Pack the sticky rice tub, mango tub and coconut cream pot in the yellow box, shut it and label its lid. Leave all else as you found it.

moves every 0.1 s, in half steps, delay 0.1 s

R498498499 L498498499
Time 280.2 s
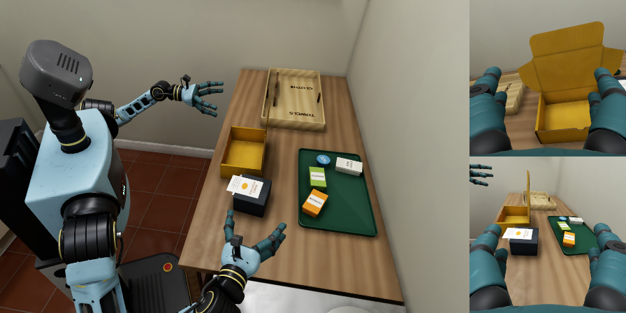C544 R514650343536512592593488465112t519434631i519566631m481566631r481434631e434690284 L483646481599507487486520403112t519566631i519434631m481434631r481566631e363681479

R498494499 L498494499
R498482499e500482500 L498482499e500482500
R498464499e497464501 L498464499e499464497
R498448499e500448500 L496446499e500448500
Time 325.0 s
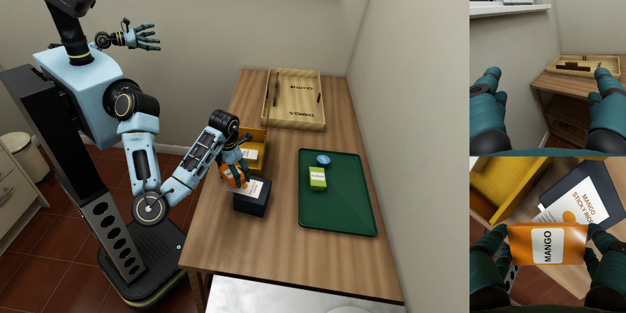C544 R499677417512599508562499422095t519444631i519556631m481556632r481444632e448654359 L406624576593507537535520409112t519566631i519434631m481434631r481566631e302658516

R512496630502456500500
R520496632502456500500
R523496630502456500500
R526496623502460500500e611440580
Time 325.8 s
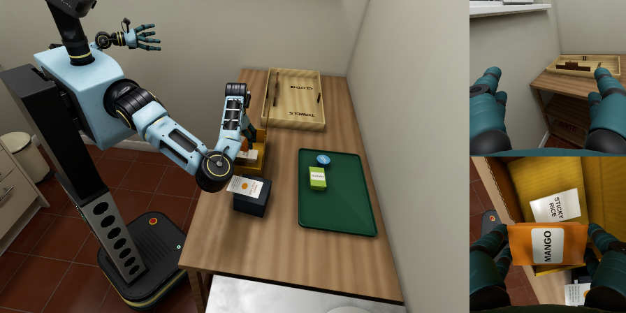C544 R505677460505599512592500462095t519444631i519556631m481556632r481444632e488642381 L407624576593507537535520409112t519566631i519434631m481434631r481566631e302659516

R520494603502468498500
R512494577502476498500
R507496550502484498500
R503496525
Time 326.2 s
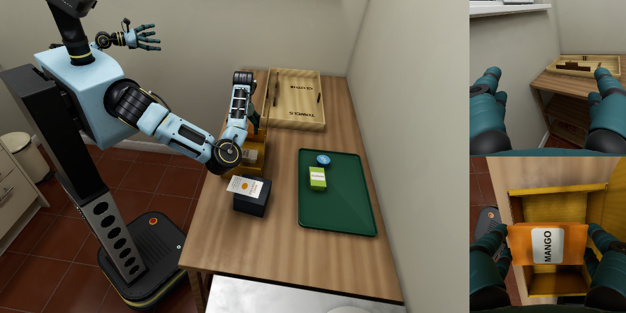C544 R509676479502599512598500481095t519444631i519556631m481556632r481444632e492647401 L407624577593507537535520409112t519566631i519434631m481434631r481566631e302659516

hold
hold
hold
R504504499
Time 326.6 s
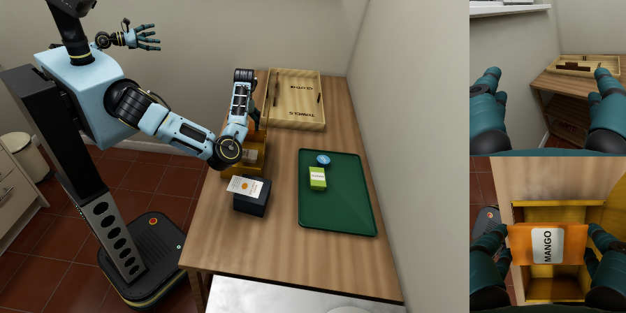C544 R510676482502599513599500484095t519444631i519556631m481556632r481444632e492647404 L407624576593507537535520409112t519566631i519434631m481434631r481566631e302659516

R510512500
R518528499
R522542500502498500500
R518558501
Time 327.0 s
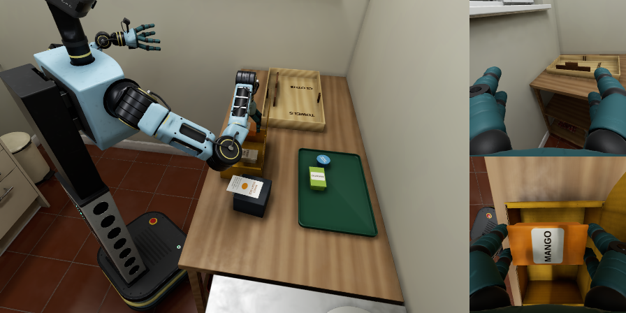C544 R512679482502599513599500484095t519444631i519556631m481556632r481444632e492648404 L407624576593507537535520409112t519566631i519434631m481434631r481566631e302659516

R512570500
R504578499
R502578498500500498500
R498566498
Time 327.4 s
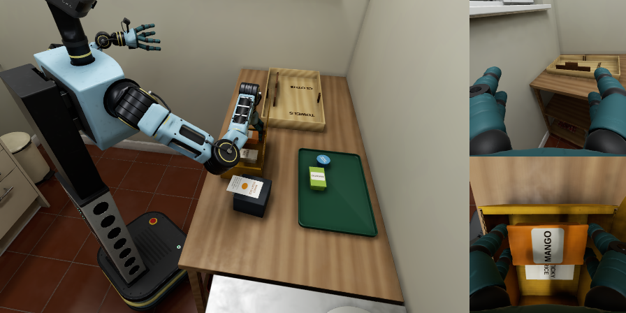C544 R514692483501599514599501485095t519444631i519556631m481556632r481444632e490650403 L407624576593507537535520409112t519566631i519434631m481434631r481566631e302659516

R498552498
R498534498
R498520498
hold
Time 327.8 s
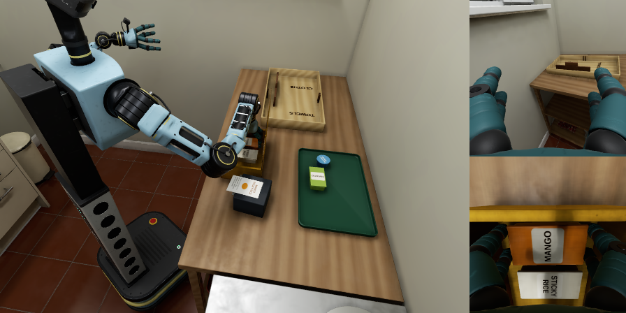C544 R514701482502599514599500485095t519444631i519556631m481556632r481444632e488653403 L407624576593507537535520409112t519566631i519434631m481434631r481566631e302659516

R498502498t500507501i500489501m500490501r500510501
R498500498t500502501i500496501m500496501r500503501
R498498498t500499500i500501500m500501500r500499500
Rt500497500i500503500m500503500r500497500
Rt500495500i500505500m500505500r500495500
Rt500493500i500507500m500507500r500493500
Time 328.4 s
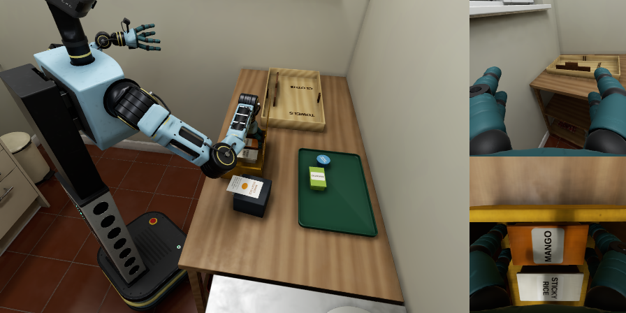C544 R514701482502599514599500485101t519442631i519558631m481559631r481442631e488653402 L407624576593507537535520409112t519566631i519434631m481434631r481566631e302659516

Rt500495500i500505500m500504500r500495500
R500498500m500502500
hold
R500494500
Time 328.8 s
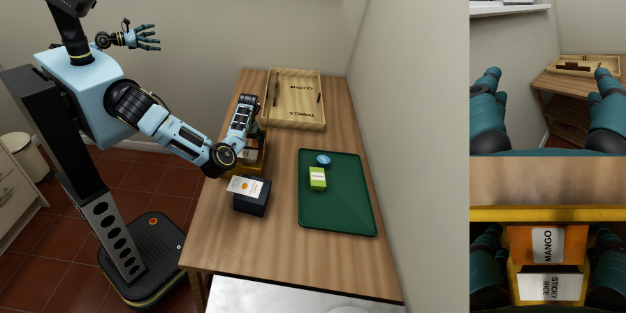C544 R514701482502599514599500485112t519436631i519564631m481564631r481436631e488653402 L407624576593507537535520409112t519566631i519434631m481434631r481566631e302659516

R498486498
R498470498
R498452498
R498430498500502500500
